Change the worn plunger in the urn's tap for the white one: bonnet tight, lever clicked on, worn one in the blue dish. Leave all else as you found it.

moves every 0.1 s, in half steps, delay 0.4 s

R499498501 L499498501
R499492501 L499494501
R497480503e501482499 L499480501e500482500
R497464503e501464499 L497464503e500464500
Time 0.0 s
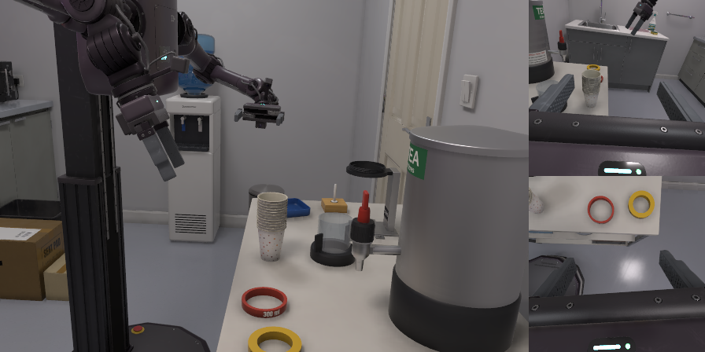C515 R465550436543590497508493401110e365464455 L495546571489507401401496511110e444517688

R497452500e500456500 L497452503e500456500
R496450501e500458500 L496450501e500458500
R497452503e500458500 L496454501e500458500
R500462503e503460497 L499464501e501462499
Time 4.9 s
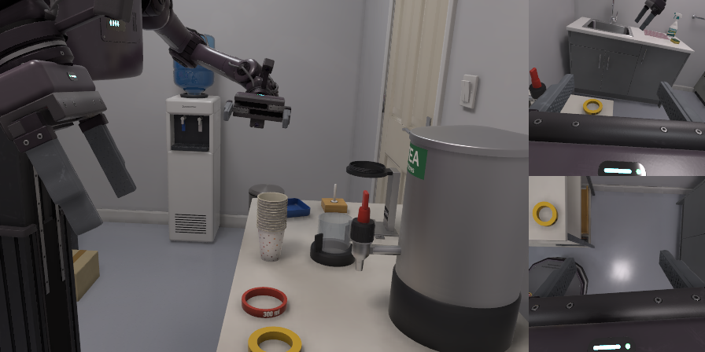C515 R470536350543590497507493400110e369450359 L498534480500516401401490499110e441498598

R561514585503502500500 L533536532533456521500
R561512585503502500500 L530534532535456519500
R563512584500504500500 L530534532536456521500
R564512585500504500500e633564506 L529534533538456522500
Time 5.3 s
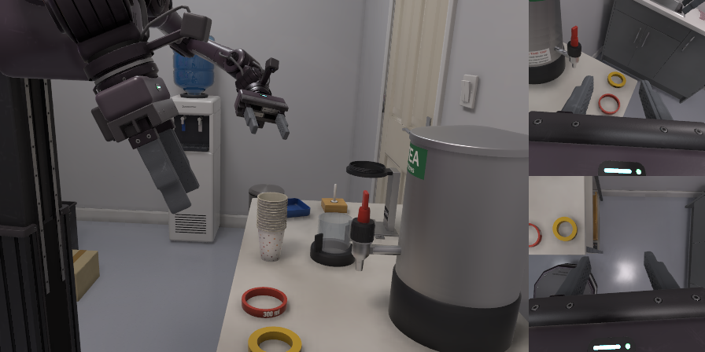C515 R484539369543590497505495400070e386458348 L506541486525543413409479464053e439491601

R564514588503502500500e628552522 L527534535536456524500
R563512587503502500500e621540531 L527530535533458521500
R561514588e618522543 L520524530531464518500e580542433
R561512588501502499500e616498550 L515520524527470513500e581512440
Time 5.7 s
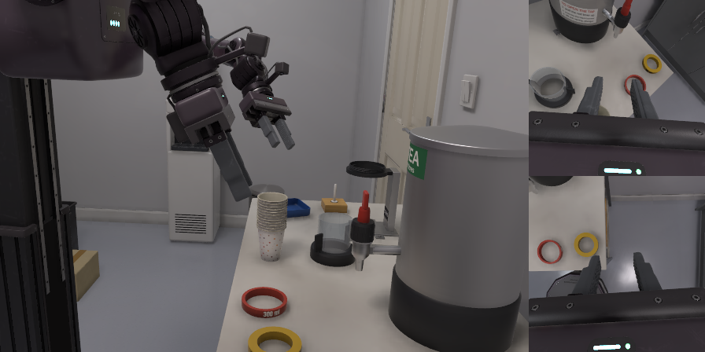C515 R499543388543590497502496400043e412473344 L513549492542568440431480430036e443497598

R561512588501504499500e609480557 L509514519518478510500e568492458
R560512586e599480563 L504508513513486507500e549486473
R560512586503502500500e592480570 L500504508507492504500e529490484
R559512585503502500500e580488576
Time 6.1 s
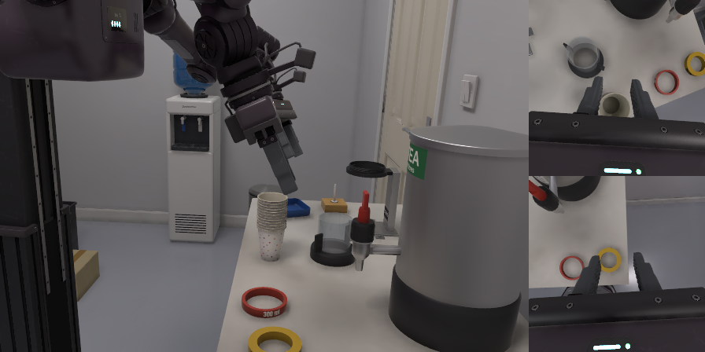C515 R514546407542591498501498400043e439482350 L519556499543586473459492409036e457510585

R553510576501502499500
R544508563501502499500
R531506545
R520502527
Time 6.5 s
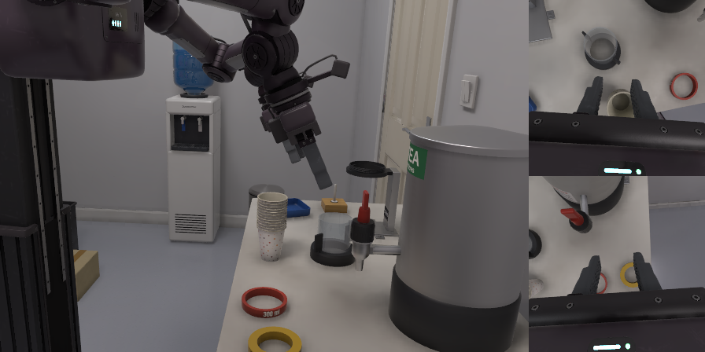C515 R528550426542591498498499400043e462477364 L521559502541590487471500404036e468507579

R507500510
R499500501
hold
hold
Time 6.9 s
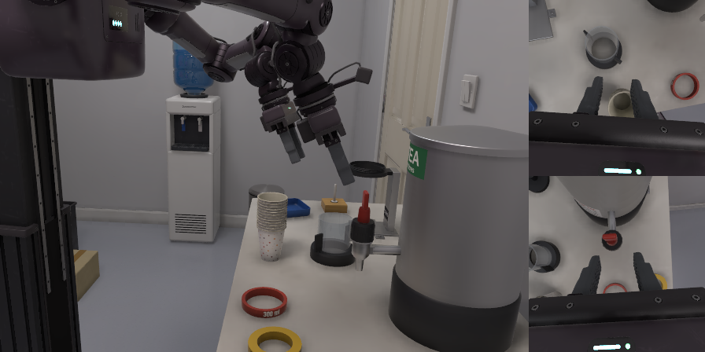C515 R539552440542591498497499400043e473478378 L521559503540591487471500404036e468507579

hold
hold
R496496498 L496498498
hold
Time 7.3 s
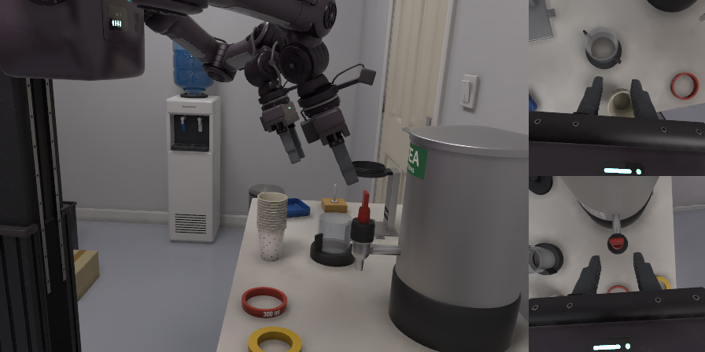C515 R540552442543590498497499400043e474478380 L521559502540591487471500404036e468507579

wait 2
R506512497500502500500
R517526498
R526538498 L499498499
R528546498
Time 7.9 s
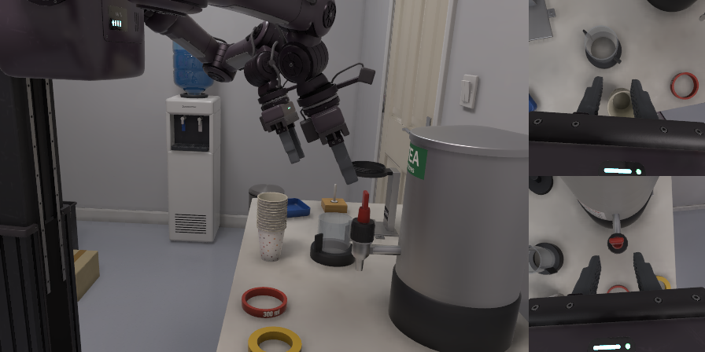C515 R540552442543590498497500400043e474478379 L521559502540591487471500404036e468507579

R524546496
R517538498
R510528499
R507518499
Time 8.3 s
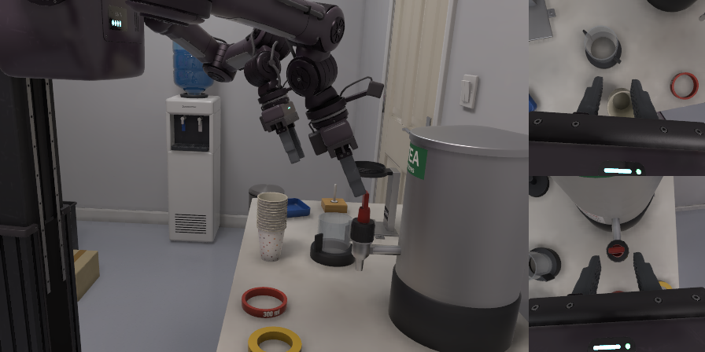C515 R545559442542591498496499400043e475480382 L521559502540591487471500404036e468507579

R501508499
hold
hold
R499498499501500499460
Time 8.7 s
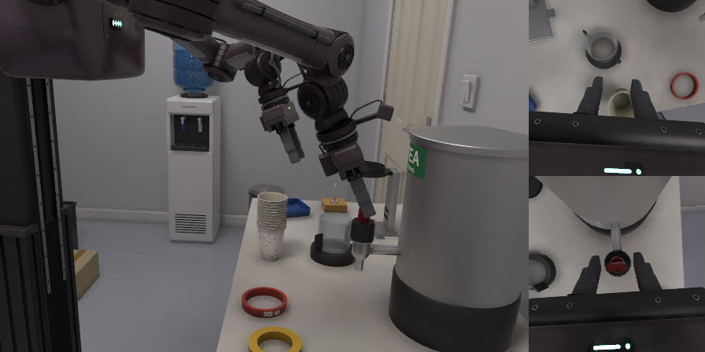C515 R549566441542591498496499400043e476484384 L521559502540591487471500404036e468507579

R499498499501500499460
R496498498500500500460
hold
R497498500500500500460
hold
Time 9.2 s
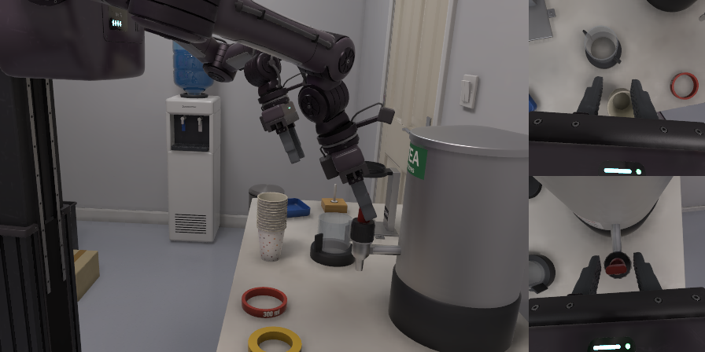C515 R549568441543590498496500400043e476485385 L521559502540591487471500404036e468507579

hold
hold
hold
hold
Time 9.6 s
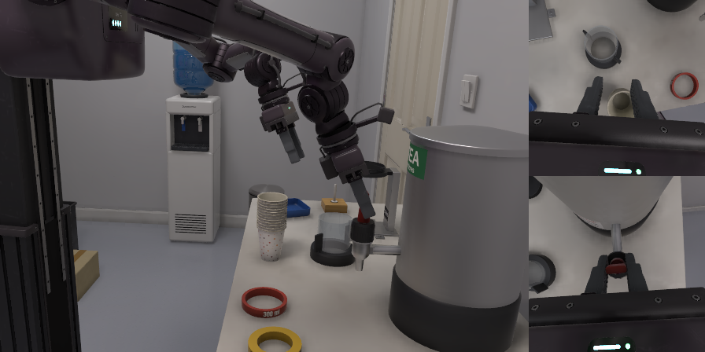C515 R549568441543590498496500400022e476485385 L521559502540591487471500404036e468507579

R497492500
R497482500
R496476498
R496468498
R496454498
R490442498
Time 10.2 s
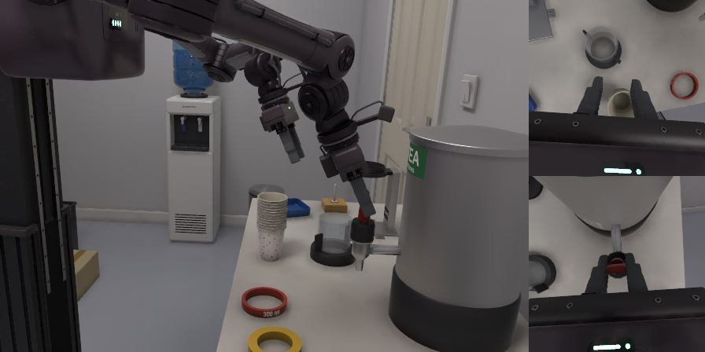C515 R549566441543590498496500400021e476485385 L521559502540591487471500404036e468507579

R469454499
R451478497
R444510496
R446538493
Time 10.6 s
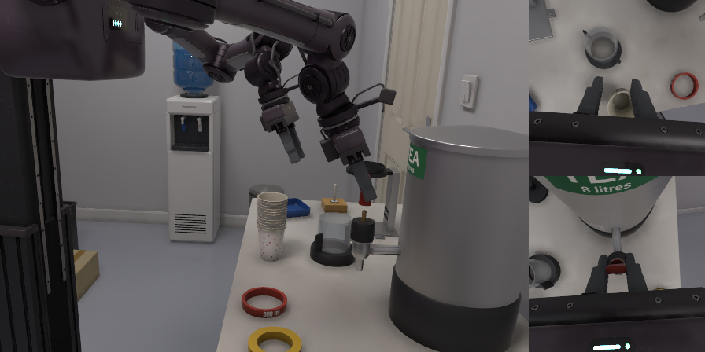C515 R549560441543590498496500400021e476482383 L521559502540591487471500404036e468507579

R456570489e485526484
R466592488
R476604487
R481606485
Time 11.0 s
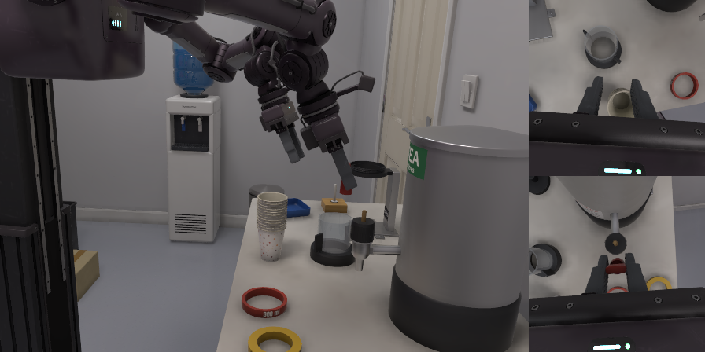C515 R539556441543590498496500400021e473480379 L521559502540591487471500404036e468507579

R482604487
R485602487
R488592490
R489578491
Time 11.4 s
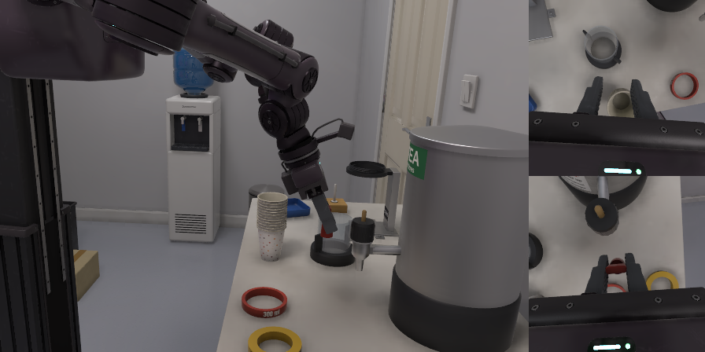C515 R532577438542591498496500400021e470488376 L521559502540591487471500404036e468507579

R492556491
R494536494
R496516498
hold
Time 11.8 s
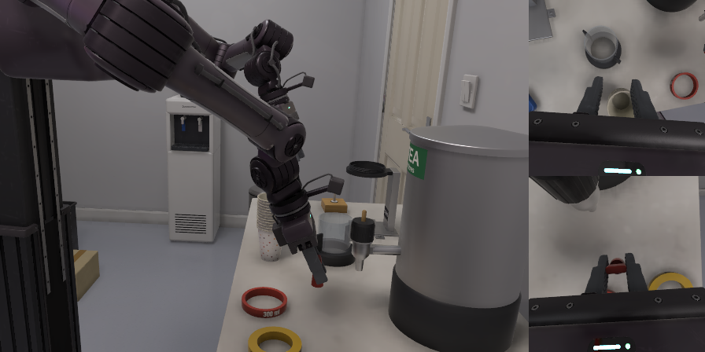C515 R530599436542591498496500400021e467497378 L521559502540591487471500404036e468507579

hold
hold
R499512499
R499528499
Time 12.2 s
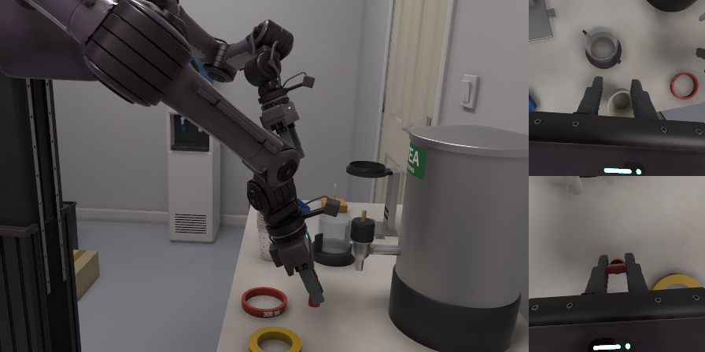C515 R529606435543590498496500400021e466501379 L521559502540591487471500404036e468507579

R497534500
R500532500
R497526500
R496516498
hold
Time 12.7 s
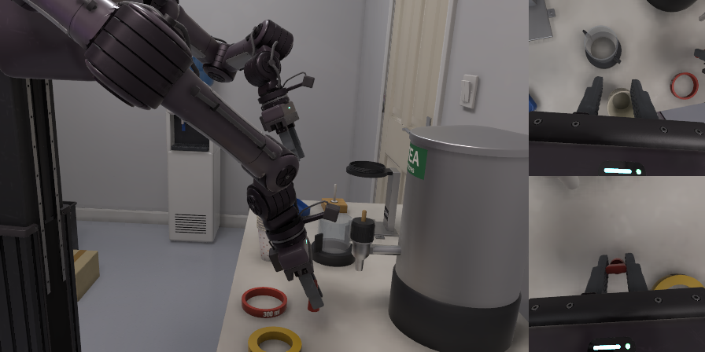C515 R529609435543590498496500400021e466503381 L521559502540591487471500404036e468507579

R497500500
hold
hold
R497500500500500500521
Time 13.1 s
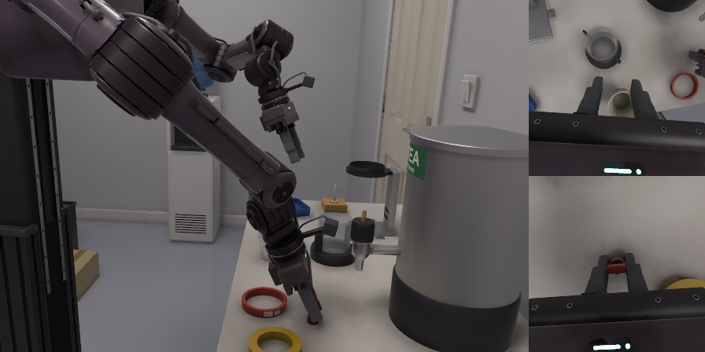C515 R529616435543590498496500400021e466506383 L521559502540591487471500404036e468507579

hold
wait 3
R500498500
hold
hold
